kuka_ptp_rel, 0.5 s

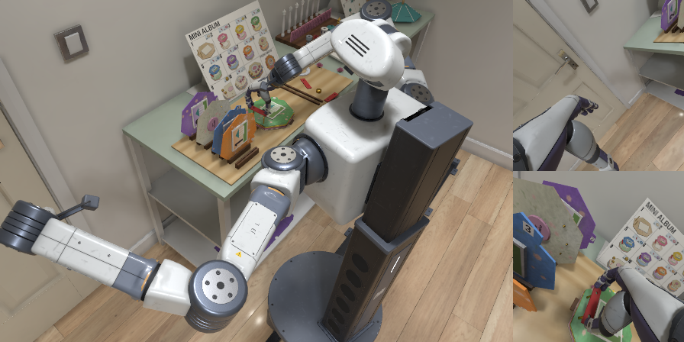R joints 109 29 -114 116 60 -60 83, 524 -38 89, 0 0 -100, 97 26 0, 57, tips 14 10 125, 24 81 125, 6 84 125, -10 42 56, -22 41 51. L joints 84 124 -68 86 114 -77 -37, 229 703 223, 0 0 -100, -100 0 0, 96, tips 15 12 123, 21 -106 124, 4 -106 125, -13 -107 122, -28 -104 102. Torso joints 576. Base. Camera -374 631 925, 55 -41 -72, -58 -81 1

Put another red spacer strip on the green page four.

R: PTP_REL {A1 -4.42, A2 -0.80, A3 -1.41, A4 -0.98, A5 -5.54, A6 0.56, A7 3.08}
R: GRIP(42.8)
R: SET_thumb({thumb_x -0.2, thumb_y -2.1, thumb_z 0.1})
R: SET_index({index_x -0.2, index_y 2.3, index_z -0.2})
R: SET_middle({middle_x 0.0, middle_y 1.8, middle_z 0.2})
R: SET_ring({ring_x 0.4, ring_y 1.1, ring_z -0.6})
L: PTP_REL {A1 0.03, A2 0.04, A3 -0.06, A4 0.06, A5 0.00, A6 0.05, A7 -0.01}
